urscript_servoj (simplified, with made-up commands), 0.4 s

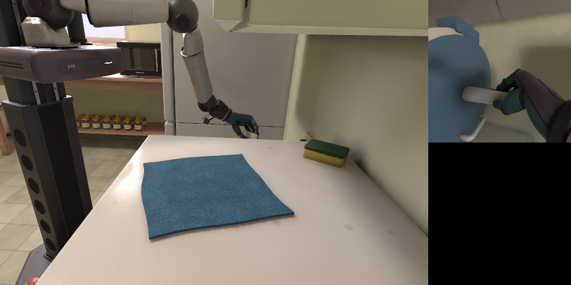R joints -38 91 27 72 28 -52 -93, 498 461 733, 68 -22 -70, 37 92 7, 10, tips 13 30 125, 21 56 126, 4 55 125, -13 52 122, -28 51 109. Torso joints 773. Camera 814 -469 1135, -42 82 -39, 88 47 3
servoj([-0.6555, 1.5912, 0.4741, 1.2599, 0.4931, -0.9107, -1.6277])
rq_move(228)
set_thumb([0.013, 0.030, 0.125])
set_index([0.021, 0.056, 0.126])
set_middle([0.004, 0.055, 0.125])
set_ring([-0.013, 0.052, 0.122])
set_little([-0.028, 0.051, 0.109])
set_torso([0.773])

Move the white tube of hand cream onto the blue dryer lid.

servoj([-0.6553, 1.5815, 0.4733, 1.2711, 0.4999, -0.9072, -1.6297])
rq_move(255)
set_thumb([0.014, 0.044, 0.121])
set_index([0.020, 0.047, 0.123])
set_middle([0.004, 0.053, 0.124])
set_ring([-0.012, 0.049, 0.121])
